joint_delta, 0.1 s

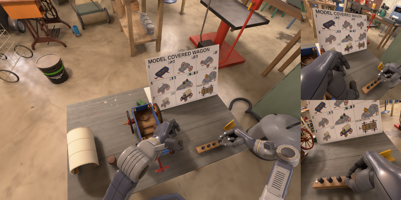R joints 91 5 -46 99 63 -92 -13, 403 -268 40, 8 76 -64, 100 -10 0, 0, tips 15 34 124, 16 55 125, 7 44 66, -10 40 59, -21 40 53. L joints 36 23 -61 127 36 -76 58, 395 -35 199, -8 -76 -64, -100 10 0, 20, tips 16 -22 107, 17 -71 108, 6 -43 74, -10 -40 66, -22 -39 60. Torso joints 536. Base. Camera 204 122 731, 57 -10 -81, -16 -99 2

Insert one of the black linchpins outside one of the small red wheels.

R495507502519505493524500t503524490i505477489m500500497r500501498l500501498 L500500500500500500500499t500500500i500500500m500500500r500500500l501500500 B500500500
